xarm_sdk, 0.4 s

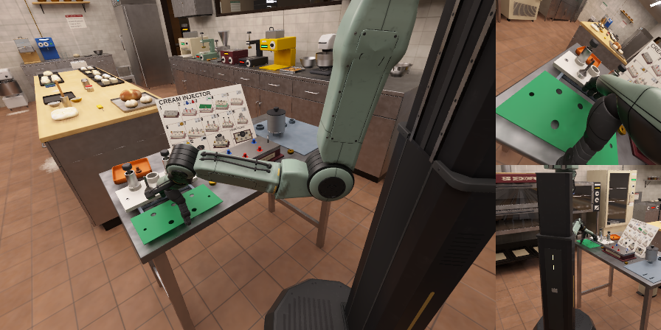R 562 -51 29, 2 -3 -100, 74 -67 3, 115, tips 20 -29 138, 27 141 138, 5 141 140, -16 142 135. Base. Camera 211 472 535, 16 -83 -53, -99 -15 -6
arm.set_servo_cartesian([562.4, -51.1, 29.3, 178.2, 0.4, 47.8])
arm.set_gripper_position(850)
arm.move_thumb(19.5, -29.2, 137.8)
arm.move_index(27.1, 141.3, 138.4)
arm.move_middle(4.9, 141.2, 139.6)
arm.move_ring(-16.2, 142.3, 135.4)
base.move(0.0, 0.0, 0.0)

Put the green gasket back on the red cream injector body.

arm.set_servo_cartesian([562.8, -51.3, 12.0, 178.1, 0.2, 47.9])
arm.move_thumb(19.5, -29.5, 138.2)
arm.move_index(27.1, 140.9, 138.7)
arm.move_middle(4.9, 141.6, 139.7)
arm.move_ring(-16.3, 142.8, 135.1)
